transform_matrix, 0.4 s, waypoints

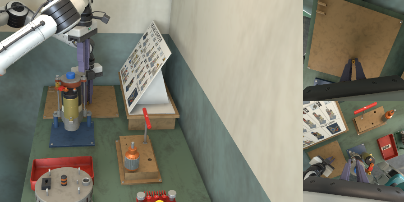R 494 -20 272, 0 0 -100, -82 -57 0, 19. L 588 153 25, 0 0 -100, 100 0 0, 13. Base. Camera -68 -1226 846, 52 71 -47, 82 -56 7
right matrix: 0.571 -0.821 0.001 0.494 -0.821 -0.571 0.000 -0.020 0.001 0.000 -1.000 0.272; gripper: 0.019
left matrix: 0.000 1.000 -0.003 0.588 1.000 0.000 0.003 0.153 0.003 -0.003 -1.000 0.025; gripper: 0.013
base: 0.000 0.000 0.000

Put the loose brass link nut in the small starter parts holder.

left matrix: 0.000 1.000 -0.003 0.588 1.000 0.000 0.003 0.153 0.003 -0.003 -1.000 0.017; gripper: 0.000
